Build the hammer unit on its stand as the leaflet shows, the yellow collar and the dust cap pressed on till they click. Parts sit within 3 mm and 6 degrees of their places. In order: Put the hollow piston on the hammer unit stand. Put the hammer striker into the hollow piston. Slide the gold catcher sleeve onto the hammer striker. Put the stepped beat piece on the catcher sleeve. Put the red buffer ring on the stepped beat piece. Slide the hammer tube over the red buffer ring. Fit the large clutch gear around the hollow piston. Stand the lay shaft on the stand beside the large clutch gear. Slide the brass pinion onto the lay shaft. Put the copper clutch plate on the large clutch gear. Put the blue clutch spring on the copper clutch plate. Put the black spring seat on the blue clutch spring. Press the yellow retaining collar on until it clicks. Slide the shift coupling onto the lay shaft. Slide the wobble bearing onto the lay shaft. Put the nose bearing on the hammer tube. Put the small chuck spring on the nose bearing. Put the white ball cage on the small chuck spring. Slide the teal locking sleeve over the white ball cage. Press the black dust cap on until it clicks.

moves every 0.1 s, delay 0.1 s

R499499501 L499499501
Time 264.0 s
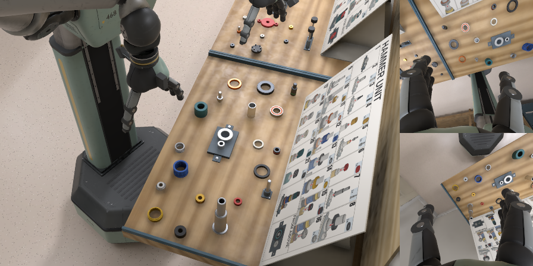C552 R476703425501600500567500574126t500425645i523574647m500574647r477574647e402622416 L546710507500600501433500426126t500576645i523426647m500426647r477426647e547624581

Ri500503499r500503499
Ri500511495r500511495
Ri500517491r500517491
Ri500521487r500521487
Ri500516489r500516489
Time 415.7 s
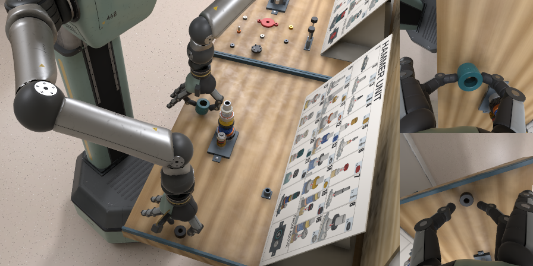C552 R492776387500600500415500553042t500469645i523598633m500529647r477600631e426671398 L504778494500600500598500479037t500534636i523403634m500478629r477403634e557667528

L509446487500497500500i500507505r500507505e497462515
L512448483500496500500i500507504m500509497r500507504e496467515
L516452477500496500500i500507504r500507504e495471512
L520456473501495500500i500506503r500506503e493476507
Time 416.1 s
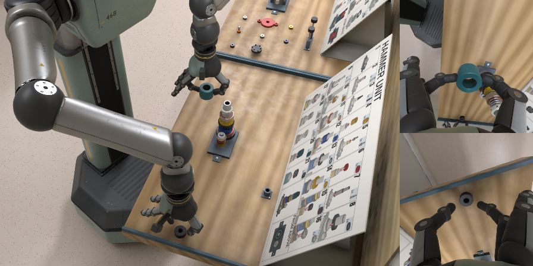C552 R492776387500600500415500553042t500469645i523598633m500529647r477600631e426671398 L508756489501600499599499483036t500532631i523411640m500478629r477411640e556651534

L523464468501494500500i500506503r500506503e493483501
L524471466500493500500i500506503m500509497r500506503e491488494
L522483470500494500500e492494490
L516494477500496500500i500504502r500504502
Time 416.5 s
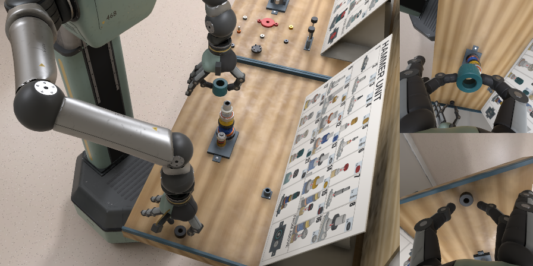C552 R492776387500600500415500553042t500469645i523598633m500529647r477600631e426671398 L518739475500600500600500492036t500533631i523418643m500479629r477419643e552642535

L509499488499498499500
L503500498499499499500
hold
hold
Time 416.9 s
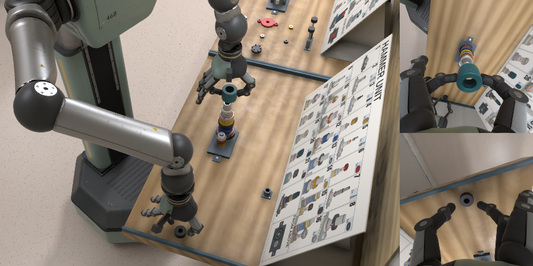C552 R492776387500600500415500553042t500469645i523598633m500529647r477600631e426671398 L522738468500600500600500496036t500533631i523422645m500479629r477422645e551642533

Lt500495499m500510496
hold
R499501501 L499502501498500500500
R499505500 L498507502495500500500
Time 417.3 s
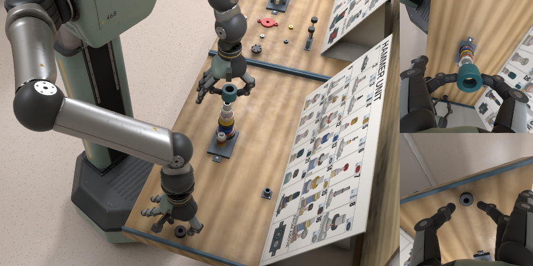C552 R492776387500600500415500553042t500469645i523598633m500529647r477600631e426671398 L522738468501600500600499496036t500533631i523422645m500479629r477422645e551642533

R499508500 L497514503495500501500
R499509501 L498522503497500501500
R500508501 L499523502498500500500
R500505501 L499518501
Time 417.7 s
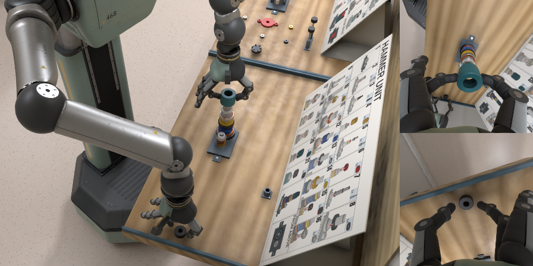C552 R491779387500600500415500553042t500469645i523598633m500529647r477600631e427673398 L522744469500600494600500496036t500533631i523422645m500479629r477422645e554646534

R499502501 L499514501
L499516501
L500514502
L501508502
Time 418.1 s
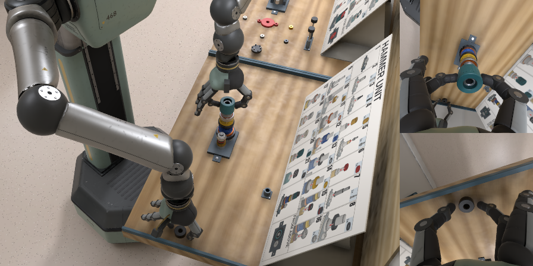C552 R491781387500600500415500553042t500469645i523598633m500529647r477600631e427674398 L521752468500600493600500496036t500533631i523422645m500479629r477422645e555651532

Lm500510495
hold
hold
hold
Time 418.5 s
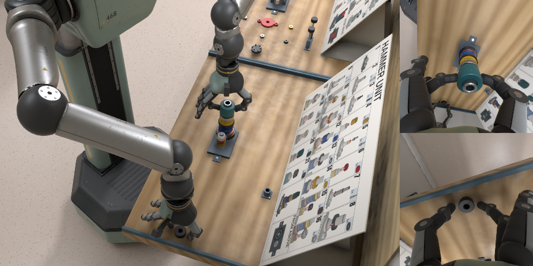C552 R491781387500600500415500553042t500469645i523598633m500529647r477600631e427674398 L521754469500600494600500496036t500533631i523422645m500479629r477422645e555653532

hold
hold
hold
Rt500504500m500496500r500502498 L500498502t500497500m500505498
R500500502t500507500m500492500 L500497502t500500499m500501500
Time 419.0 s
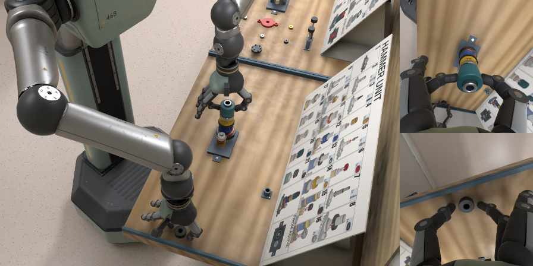C552 R491781387500600500415500553042t500469645i523598633m500529647r477600631e427674398 L521754469500600494600500496036t500533631i523422645m500479629r477422645e555653532

Rt500510500m500490500 Lt500501501m500499500
Rt500512500m500489500 L501498503
Rt500502499m500497499 L505500513501500500500t500501502e503497508
Rt500506497i500502498m500488495r500501499 L510501525t500501502m500500499
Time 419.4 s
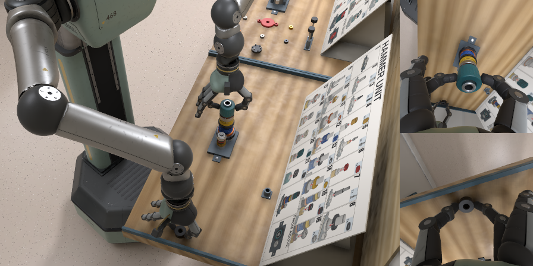C552 R492781387500600500415500553027t500477646i523598633m500522648r477599632e427674398 L522754470500600494600500496039t500534632i523422645m500477630r477422645e555652533

Rt500512495i500499501m500478490r500498501 L516502537502500500500t500505507i500498499m500495499r500498499
R500498502t500516494i500496503m500474489r500495504 L519503546503500500500t500504506i500487493m500490502r500487493
R501491505i500495504m500476490r500494504 L521504550503500500500t500502503i500482489m500489505r500482489
R503483510t500517494i500495504m500476490r500496503 L519504547502500500500t500500499i500482488m500492505r500482488e510502541
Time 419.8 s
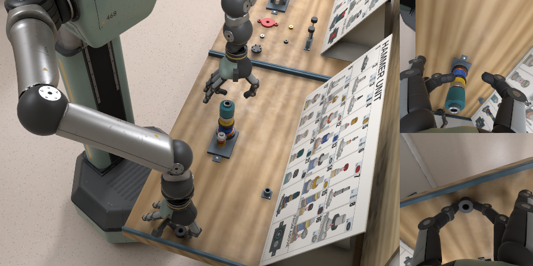C552 R492781387500600500415500553025t500477645i523595636m500519646r477594637e427674398 L529755486500600497600500496049t500539638i523415642m500471630r477415642e560652545

R508476521i500494504r500498502e507486503 L515502539502500500500t500499497i500487491r500487491e506500534
R512473531i500496503e510483505 L510501527502500500500t500498496i500492494r500492494
R515471537 L506501515t500499497i500496496r500495496
R515472540i500497501r500499500 Lt500499497i500498498
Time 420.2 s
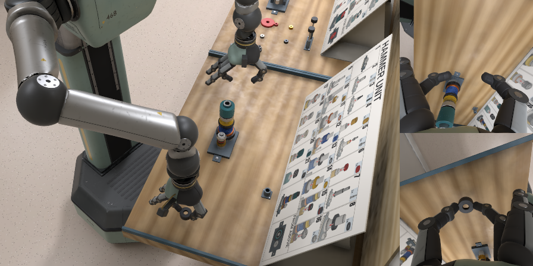C552 R496771397500600500415500553025t500477645i523590639m500520646r477589640e428668399 L535756501500600500600500496054t500537635i523399631m500466634r477399631e564652561

R516472541i500499501r500498501
R516474541i500499500r500496502
R516475542i500496502r500495503e523481514
R516476543i500497502r500495503e524476517
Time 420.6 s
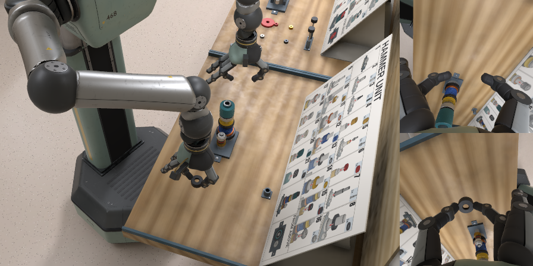C552 R503759415500600500415500553025t500477645i523588641m500520646r477587641e434663402 L536756501500600500600500496053t500537633i523398629m500465634r477397629e564653562

R517475542i500496502r500496502
R516476542e524482519
R516478542e525478523
R516479543500500500500i500498501r500498501
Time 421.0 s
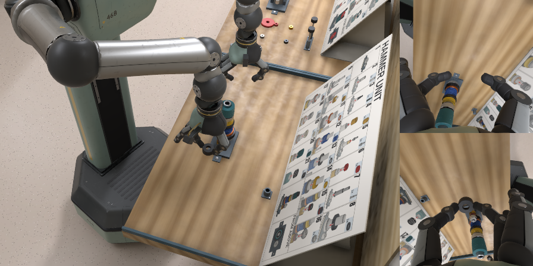C552 R511749434500600500415500553025t500477645i523583643m500520646r477582644e444653410 L536756501500600500600500496053t500537633i523398629m500465634r477397629e564653562

R517479545i500497501r500497501
R517480544e524482529
R517483543e524481532
R516484542500500500500i500498501r500499501
